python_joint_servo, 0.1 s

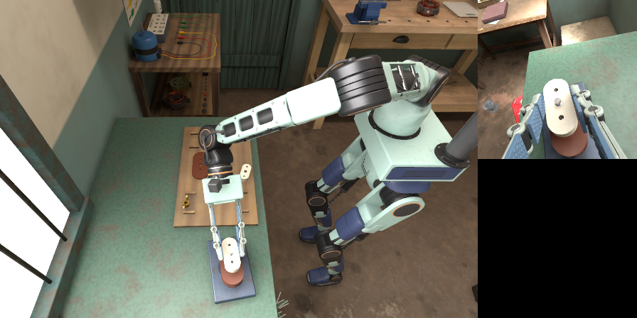R joints -42 66 -43 88 -83 -85 -139, 525 345 122, -14 77 -62, 99 17 -1, 39. Torso joints 412. Base. Camera 533 640 814, -4 -65 -76, -100 2 3
arm.servo_j([-0.732, 1.149, -0.749, 1.542, -1.451, -1.484, -2.432])
arm.gripper.move(0.039)
torso.move(0.412)
base.move(0.000, 0.000, 0.000)

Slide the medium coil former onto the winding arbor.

arm.servo_j([-0.721, 1.177, -0.733, 1.534, -1.437, -1.473, -2.452])
arm.gripper.move(0.027)
